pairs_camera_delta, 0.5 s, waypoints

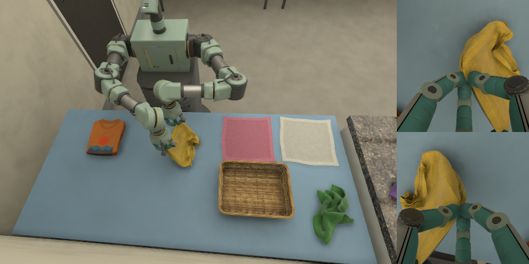R -152 66 976, 7 49 87, -96 -19 18, 0, tips 0 -12 144, 6 0 147, -4 3 147. L -114 -46 1037, 7 49 87, 97 18 -18, 0, tips 0 15 144, 4 1 148, -5 0 147. Base. Camera 1835, -7 -49 -87

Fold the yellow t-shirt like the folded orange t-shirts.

R: position x=+5 y=-44 z=-56 rotation rx=+0.2 ry=-0.1 rz=-0.7 grip=+44 thumb thumb_x=+0 thumb_y=+26 thumb_z=-17 index index_x=-39 index_y=-19 index_z=-41 middle middle_x=+36 middle_y=-21 middle_z=-38 | L: position x=+15 y=-44 z=-57 rotation rx=-0.2 ry=+0.2 rz=-0.1 grip=+45 thumb thumb_x=+0 thumb_y=-27 thumb_z=-18 index index_x=-40 index_y=+20 index_z=-43 middle middle_x=+38 middle_y=+19 middle_z=-40 | base forward=+0 left=+0 turn_left=+0.0
